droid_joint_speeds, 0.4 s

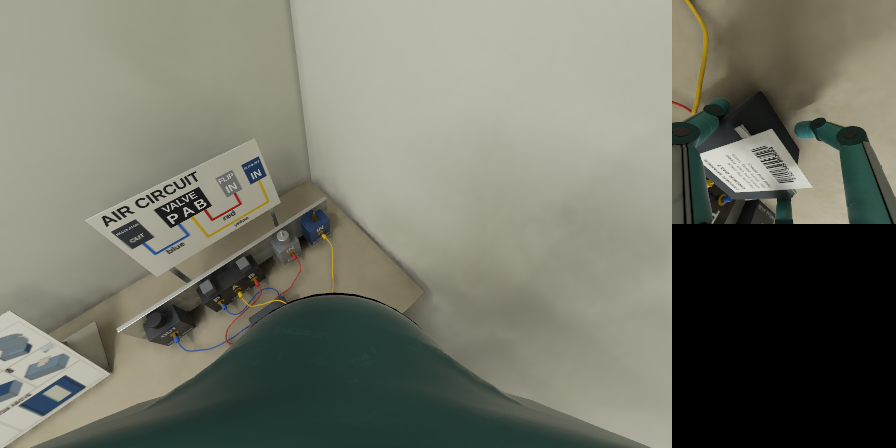R joints -82 -28 114 -49 -90 -68, 207 136 844, 20 15 -97, -91 40 -13, 101, tips 0 -76 152, 20 12 148, -67 39 152. Torso joints 792. Base. Camera 95 -4 1673, 54 0 -84, -1 -100 0

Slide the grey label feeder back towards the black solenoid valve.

[0.26, 0.15, -0.09, 0.00, 0.15, -0.21, 0.42, 0.000, 0.000, 0.000, 0.000, 0.000, 0.000, 0.000, 0.000, 0.000, 0.000, 0.000, 0.000, 0.000]
